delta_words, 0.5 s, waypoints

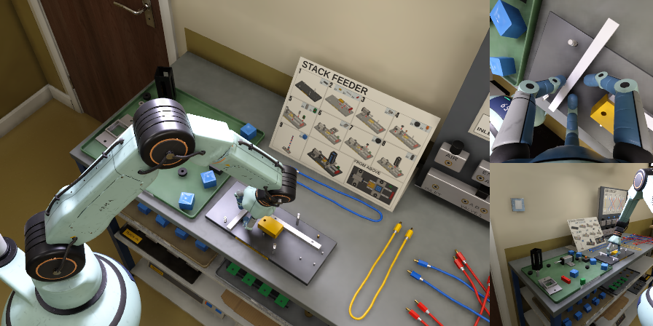R 0 1171 717, -32 91 27, 72 41 -56, 32, tips 0 -18 147, 24 17 142, -20 14 143. Base. Camera 2104, 0 80 60, 100 1 0

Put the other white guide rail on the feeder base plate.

R right 13 up 4 near 10 tipleft 1 open 12t500500500i505503500m491509501 B500500500
